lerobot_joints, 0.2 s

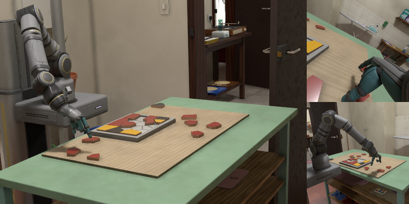R joints 83 33 33 111 45 26 -75, 406 -275 69, 9 26 -96, 97 -26 2, 56, tips 12 -7 104, 13 85 105, 6 36 62. Torso joints 525. Base. Camera 1467 -1497 552, -52 82 -23, 85 52 -4
{"j1.pos": 83.1, "j2.pos": 33.3, "j3.pos": 33.4, "j4.pos": 111.2, "j5.pos": 44.6, "j6.pos": 26.2, "j7.pos": -75.5, "grip.pos": 69, "thumb_x.pos": 12.3, "thumb_y.pos": -7.3, "thumb_z.pos": 103.9, "index_x.pos": 12.6, "index_y.pos": 85.4, "index_z.pos": 104.8, "middle_x.pos": 5.6, "middle_y.pos": 36.2, "middle_z.pos": 62.4, "t1.pos": 525.2, "forward.pos": 0.0, "left.pos": 0.0, "turn_left.pos": 0.0}

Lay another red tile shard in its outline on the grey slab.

{"j1.pos": 88.4, "j2.pos": 39.3, "j3.pos": 36.9, "j4.pos": 111.9, "j5.pos": 56.3, "j6.pos": 10.8, "j7.pos": -74.4, "grip.pos": 69, "thumb_x.pos": 12.5, "thumb_y.pos": -6.8, "thumb_z.pos": 104.1, "index_x.pos": 12.6, "index_y.pos": 85.5, "index_z.pos": 104.8, "middle_x.pos": 5.6, "middle_y.pos": 36.2, "middle_z.pos": 62.2, "t1.pos": 525.2, "forward.pos": 0.0, "left.pos": 0.1, "turn_left.pos": 0.0}
